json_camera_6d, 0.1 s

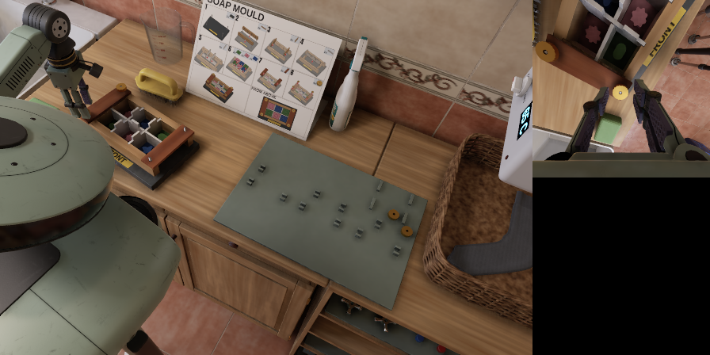R -484 -191 1054, -6 57 82, -9 82 -57, 40. Base. Camera 911, 7 -56 -82
{"arm": {"position": [-0.484, -0.191, 1.054], "rotation": [0.995, 0.104, 0.000, -0.085, 0.816, -0.571], "gripper": 0.040}, "base": [0.000, 0.000, 0.000]}

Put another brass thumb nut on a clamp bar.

{"arm": {"position": [-0.435, -0.184, 1.040], "rotation": [0.991, 0.135, -0.016, -0.120, 0.812, -0.572], "gripper": 0.042}, "base": [0.000, 0.000, 0.000]}
